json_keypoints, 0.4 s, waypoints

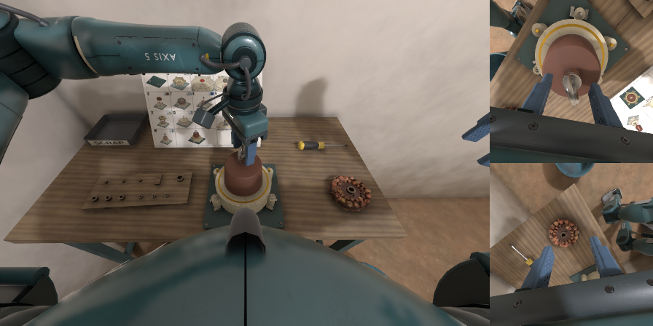R 310 -389 293, 1 3 -100, -94 35 0, 52. L 393 4 193, 0 0 -100, 88 47 0, 52. Base. Head 0 50. Camera 106 0 491, 64 0 -77, 0 -100 0
{"right": {"points": [308.1, -392.6, 412.7, 343.3, -401.8, 292.8, 276.1, -376.7, 292.6]}, "left": {"points": [392.6, 4.3, 313.0, 424.5, 21.1, 193.0, 360.7, -12.5, 193.0]}, "base": [0.0, 0.0, 0.000], "head": [0.002, 0.872]}

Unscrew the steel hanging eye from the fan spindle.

{"right": {"points": [308.2, -392.5, 412.6, 343.3, -401.7, 292.7, 276.1, -376.7, 292.5]}, "left": {"points": [392.7, 4.7, 312.8, 424.8, -11.7, 192.8, 360.3, 20.7, 192.8]}}
